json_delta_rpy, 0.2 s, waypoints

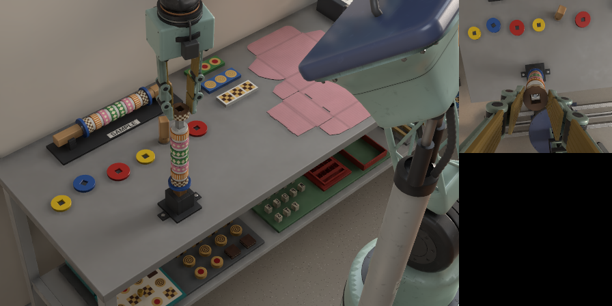R 620 112 343, 0 0 -100, -25 -97 0, 41. Base. Camera -367 886 1463, 51 -48 -71, -65 -76 4

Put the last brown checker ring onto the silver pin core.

{"arm": {"position": {"x": 0.9, "y": 0.3, "z": -15.0}, "rotation": {"roll": 0.0, "pitch": -0.2, "yaw": -0.1}, "grip": 0.20}, "base": {"forward": 0.0, "left": 0.1, "turn_left": 0.0}}
